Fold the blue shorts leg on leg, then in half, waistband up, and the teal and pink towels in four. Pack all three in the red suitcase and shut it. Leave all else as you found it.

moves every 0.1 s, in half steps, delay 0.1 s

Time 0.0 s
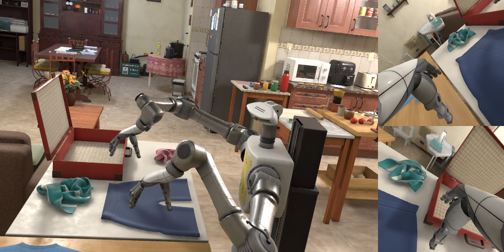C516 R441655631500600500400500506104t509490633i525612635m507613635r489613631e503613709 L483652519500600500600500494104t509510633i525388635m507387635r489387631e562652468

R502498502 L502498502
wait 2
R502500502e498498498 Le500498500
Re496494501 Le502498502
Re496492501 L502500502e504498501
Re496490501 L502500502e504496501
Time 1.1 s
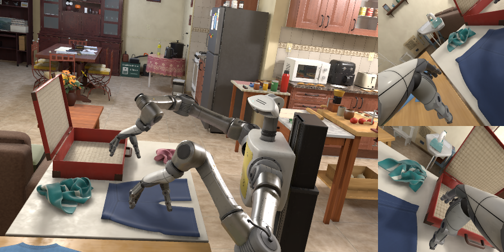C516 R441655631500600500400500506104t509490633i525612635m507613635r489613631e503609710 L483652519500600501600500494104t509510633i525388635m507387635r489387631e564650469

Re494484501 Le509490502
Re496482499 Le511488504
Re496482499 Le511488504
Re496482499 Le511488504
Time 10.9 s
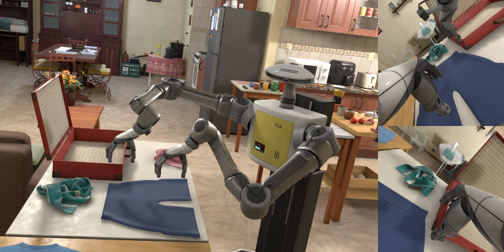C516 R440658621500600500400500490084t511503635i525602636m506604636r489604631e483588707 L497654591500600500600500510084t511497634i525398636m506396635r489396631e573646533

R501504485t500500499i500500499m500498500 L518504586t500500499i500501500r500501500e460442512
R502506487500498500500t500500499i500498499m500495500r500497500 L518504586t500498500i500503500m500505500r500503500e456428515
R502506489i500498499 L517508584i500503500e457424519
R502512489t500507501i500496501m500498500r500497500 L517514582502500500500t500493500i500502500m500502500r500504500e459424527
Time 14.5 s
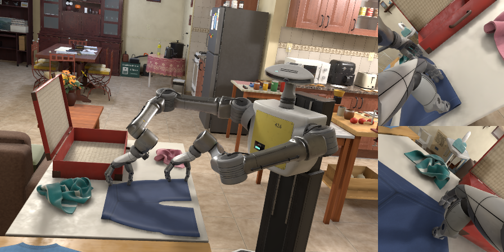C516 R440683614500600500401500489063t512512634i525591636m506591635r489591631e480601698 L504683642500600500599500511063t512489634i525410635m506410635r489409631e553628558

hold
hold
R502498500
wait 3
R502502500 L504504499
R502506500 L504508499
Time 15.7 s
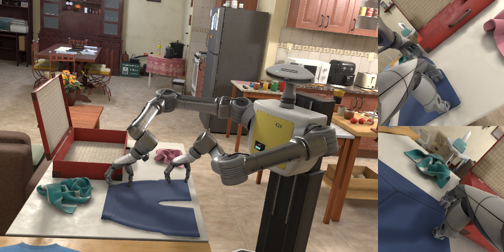C516 R440684614499600500401499489063t512511634i524591635m506590635r489591631e480602698 L504684642500600500599500511063t512488634i525409635m507409635r489409631e553629558

Rt500502500i500499500m500499500r500498500 Lt500499499i500502500m500502500r500502500
Rt500505500i500498500r500495500 Lt500496500i500503500m500501500r500505500
Rt501513499i500493500m500497500r500495500 Lt501485499i500508500m500504500r500506500
Rt501521497i500488499m500494499r500496500 Lt502476497i499513499m500507499r500505500
Rt502525495i499485498m500491499r500496500 Lt502474495i499515498m500509499r500504500
Rt501517496i499487498m500491499r500494500 Lt501484496i500512498m500509499r500506500
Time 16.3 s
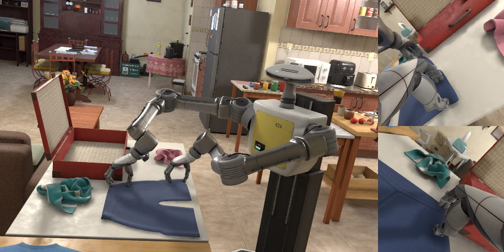C516 R440684614499600500401499489048t514522633i525585635m506587634r489586631e480603698 L504685642500600500599500511046t514477633i524416635m506413635r489414631e553629558

Rt499505500i500493500r500492500 Lt499497500i500507500m500507500r500509500
Rt498498502m500496501r500493500 Lt498504502
Rt498493502i501502501m500500501r500497500 Lt497508503i500499501m500500501r500502500
Rt497488502i501506501m500503501r500504500 Lt497512502i501494501m500496501r500495500
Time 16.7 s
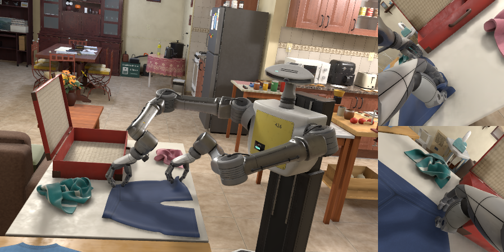C516 R440685614499600500401499489024t516536631i524574634m506578634r489578631e480603698 L504685642499600500599501511024t516464631i524426634m506422634r489423631e553629558

Rt497484502i501509501m500506501r500507500 Lt497515502i501491501m500494501r500492500
Ri500509501 Lt498514501i501491501
Rt498490501i500508501m500505501 Lt498511501i500492501m500496501
Rt499493500i500507500m500504501 Lt499508500i500494500m500497501
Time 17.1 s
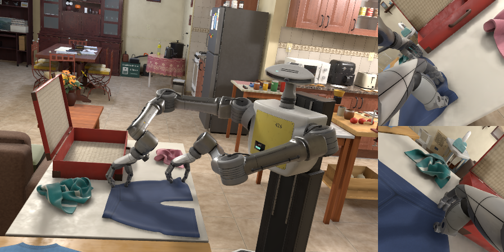C516 R440684614499600500401500489042t514522634i525580635m506581634r489583631e480603698 L504685642500600500599500511044t514478634i525419635m506418635r489417631e553629558

Rt499494500m500504501 Lt499506500
Rt500500501i501501500m500500501r500498500 Lt500499500i500501500m500501500r500502500
Rt501506500i500498501r500495500 Lt501493500i500503500r500505500
Rt501516498i500493500m500497500 Lt502481498i500509499m500504499
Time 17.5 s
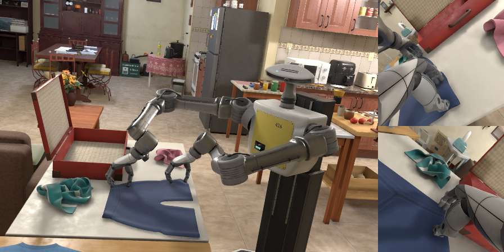C516 R440684614500600500401500489050t513517634i525584635m506583635r489583631e480603698 L504685642500600500599500511053t513485634i525415635m507416635r489416631e553629558

Rt502524495i499488498m500495499r500496500 Lt502471494i499515498m500507499
Rt502524494i499486497m500493498r500497500 Lt503468491i499518496m500510498r500503500
Rt500514496m500494499r500496500 Lt501480494i499513497m500509499r500505500
Rt499503500i500496500m500496500r500495500 Lt499496500i500506499m500506500r500508500
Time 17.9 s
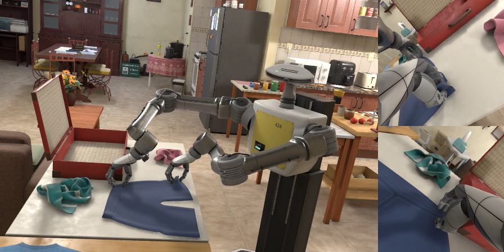C516 R440685614500600500401500489020t517539630i524572633m506577634r489578631e480603698 L504685642500600500599500511015t518458629i524429633m507424634r489421631e553629558

Rt498495502i500500501m500499501r500495500 Lt497506504i500501501r500508500
Rt498494503m500499502r500495500 Lt497508504i500500501
Rt498494502i501501501 Lt497509503i500497501m500500501r500501500
R502500500t498495502i501501501r500497500 Lt497512503i501494502m500498502r500497500
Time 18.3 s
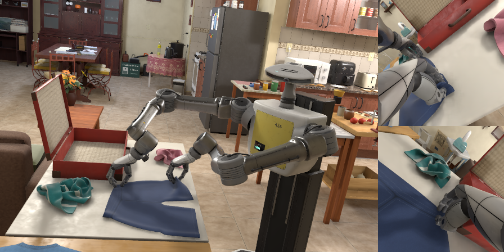C516 R440685614500600500401500489015t517540631i524569634m506573634r489572631e480603698 L504685642500600500599500511010t518457631i524434633m506429634r489430631e553629558

Rr500497500 Lt497514503i501493502m500497502r500495500
Rt499497501i500501501 Lt498512502i501494502m500497501
Rt499497501 Lt498510501i501495501m500497501r500497500
Lt499508501i501495501m500497501
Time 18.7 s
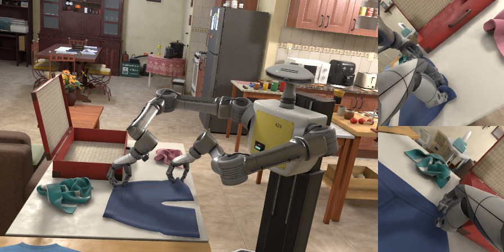C516 R440684614500600500401500489020t516535633i524569634m506572635r489568631e480603698 L504684642500600500599500511025t515469634i525428635m506427635r489426631e553629558

Lt499506501
Lt500500501i500500501m500501500r500502500
Rt499498501i501502501r500501500 Lt501493499i500504499r500506500
Rt499497501r500503500 L502504500t501485497i499508498m500504499r500507500
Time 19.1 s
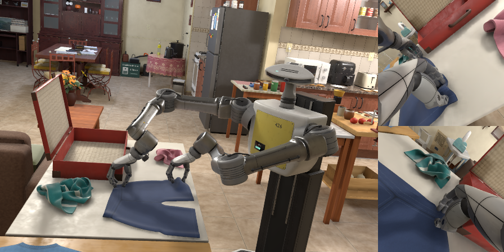C516 R440684614500600500401500489021t516533634i524569635m506572635r489568631e480603698 L504684642500600500599500511033t514474634i525426636m506425635r489425631e553629558

Rt499496501i500503501r500505500 Lt502481495i499510497m500506498
Rt500498500i500501500m500500501r500502500 Lt501484495i499508498m500506498r500503500
Rm500498500 Lt501486495i499508498m500506499r500502500
Rt500501500i501500500m500500501r500498500 Lt500488496i499508498m500506499r500502500
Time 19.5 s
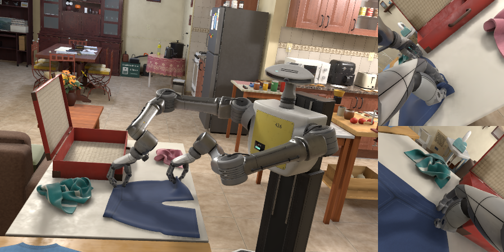C516 R440684614500600500401500489022t516532634i524569635m506572635r489571631e480602698 L504685642500600500599500511006t518456630i524436633m506432633r489432631e553629558

Ri500498501m500497501r500497500 Lt500486495i499510497m500506499r500502500
Rt501509498i500497499m500498500r500496500 Lt500488496r500503500
Rt502520494i499490497m500495498r500496500 Lt500491497i499508498r500503500
Rt503529489i498485495m500492497r500496500 Lt500493498r500503500
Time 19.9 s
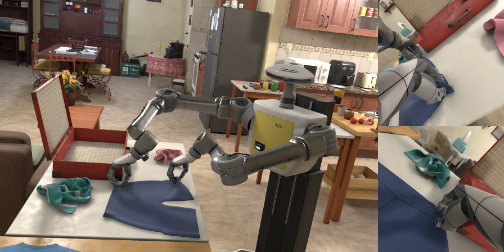C516 R440684614500600500401500489018t516534634i525568635m506569635r489568631e480602698 L504685642500600500599500511002t518454630i524436634m507434634r489435631e553629558

Rt502525489i498486495m500493497 Lt500493498r500503500
Rt502522489i498486495m500493498r500497500 Lt500488496i499510497m500506499
Rt501518490i498486494m500494498r500497500 Lt501481491i499515495m499508498
Rt501519489i498484493m500494498 Lt502476488i498518493m499510497r500501500
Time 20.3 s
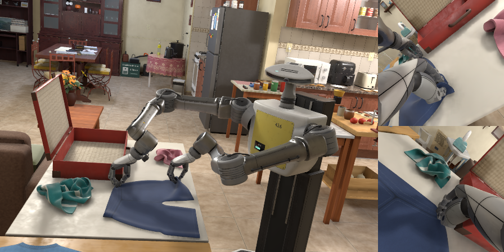C516 R440685614500600500401500489000t520554628i524561633m506561632r489564631e480603698 L504685642500600500599500511002t518454631i524437634m507435634r489438631e553629558

Rt501519489i498481492m500495499r500497500 Lt503472485i498520491m499512495r500502500
Rt501518490i498481492 Lt503473485
Rt497485507i501502501m500505504r499500500 Lt503474486i497520492
Ri502499501m500504504 Lt502476488i495518493m500510497r499502500
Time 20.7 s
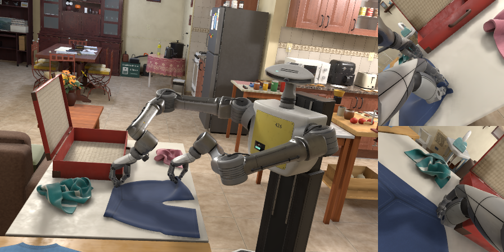C516 R440685614500600500401500489000t520555627i523562634m506557631r489561631e480603698 L504684642500600500599500511000t518453631i526438634m506437634r489440631e553629558

Rr500501500 Lt502478490i496517494m500509497
Rt500504499i500499499m500500501r500498500 Lt503474486i498520491m500509496
Rt502522491i498491496m500495498r500496500 Lt503470483i498523489m500511495r500502500
Rt504535481i497483492m500491495 Lt504469482i497524489
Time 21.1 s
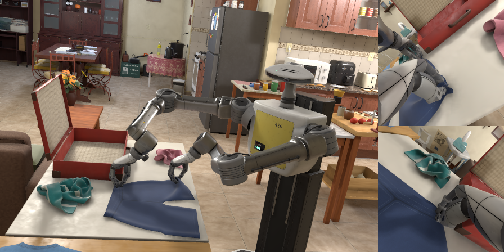C516 R440684614500600500401500489000t518546633i524560634m506559634r489560631e480603698 L504684642500600500599500511000t518453631i524438635m506438634r488442631e553629558

Rt504532481i498482492m500491495 Lt504469482
Rt504530481 Lt504469482m500511495
Rt503529482 Lt504468482m500512495
Rt502523486m499496499r500499500 Lt504468482
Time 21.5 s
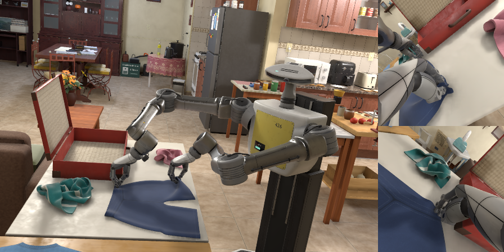C516 R440685614500600500401500489000t521562626i531557633m506551630r488558631e480603698 L504685642500600500599500511000t518453631i524438635m506439634r488443632e553629558

Rt501517490i491486494r500498500 L504502499t504468482
Rt501516490 Lt504468482i496525489r500501500
Rt501517489i491484493m500497499r500498500 Lt504468482
Rt501517489i492481491 Lt504468481m499513494
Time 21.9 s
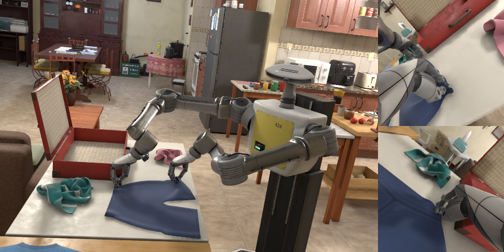C516 R440684614500600500401500489000t522566625i529559634m506549630r488556631e480603698 L504684642500600500599500511000t518452631i526438636m507439635r488443632e553629558

Rt501517489i492480491 Lt504467481r500502500
Rt501517488r500499500 Lt504467481m499513494
Rt501517488i492479490m500498499 Lt504467481
R502498500t501517488r500499500 L502498500t504467481i493524488m500513494
Rt501517488 Lt504467481
Rt501517488m500498500 Lt504467481i493525488
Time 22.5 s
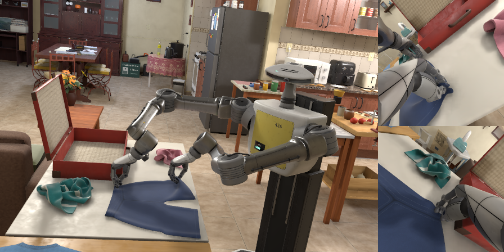C516 R440684614500600500401500489000t522566626i529560635m506547630r488554631e480602698 L504684642500600500599500511000t518452631i527439636m505440635r488445632e553629558

Rt501517488 Lt504467481r500501499
Rt501517488 Lt504467481m500513494
R502498500t501517488 Lt504467481
R502488500t499507495i493483493m500502501r500502500 Lt504467481r500501500
R502480500t497491504i494490497m500507503r500503500 Lt504467481i493526488
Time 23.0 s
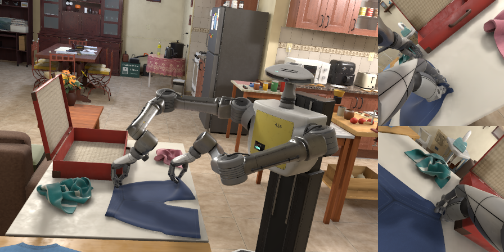C516 R440684614500600500401500489000t522566626i529560635m506547631r488554631e480602698 L504684642500600500599500511000t518452632i527439636m506440635r488445631e553629558

R502480500t495475508i496499500m501512504r500508500 Lt504467481
R504484499t496477508i496499501m501510504r500504500 Lt504466480r500501500
R504488499t495476507i496502500m500509502r500505500 Lt504466480m499514493
R506492499498498500500t496480507i497501500m500504501r500501500 Lt504466480
